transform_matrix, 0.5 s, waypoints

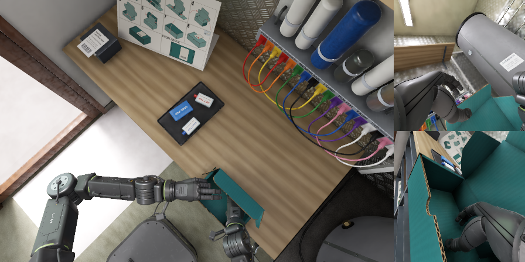R 542 -13 21, 10 4 -99, 77 63 11, 40, tips 17 12 105, 20 65 106, 6 65 105, -8 33 56, -18 33 50. L 514 69 251, 57 -66 -50, -41 31 -86, 39, tips 13 -14 104, 20 -66 105, 5 -65 105, -8 -34 54, -18 -33 48. Base. Camera 492 118 1059, 16 15 -98, 70 -72 0
right matrix: -0.631 0.769 0.105 0.542 0.775 0.630 0.039 -0.013 -0.036 0.106 -0.994 0.021; gripper: 0.040; thumb: 0.017 0.012 0.105; index: 0.020 0.065 0.106; middle: 0.006 0.065 0.105; ring: -0.008 0.033 0.056; little: -0.018 0.033 0.050
left matrix: -0.719 -0.405 0.565 0.514 -0.689 0.306 -0.657 0.069 0.093 -0.862 -0.499 0.251; gripper: 0.039; thumb: 0.013 -0.014 0.104; index: 0.020 -0.066 0.105; middle: 0.005 -0.065 0.105; ring: -0.008 -0.034 0.054; little: -0.018 -0.033 0.048
base: 0.000 0.000 0.000

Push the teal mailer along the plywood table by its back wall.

right matrix: -0.477 0.855 0.204 0.564 0.879 0.471 0.082 0.005 -0.026 0.218 -0.976 0.024; gripper: 0.038; thumb: 0.013 0.014 0.104; middle: 0.006 0.066 0.105; little: -0.017 0.033 0.050
left matrix: -0.754 -0.456 0.474 0.483 -0.657 0.497 -0.567 0.132 0.023 -0.739 -0.674 0.242; gripper: 0.040; thumb: 0.012 -0.013 0.104; ring: -0.008 -0.034 0.055; little: -0.017 -0.032 0.049
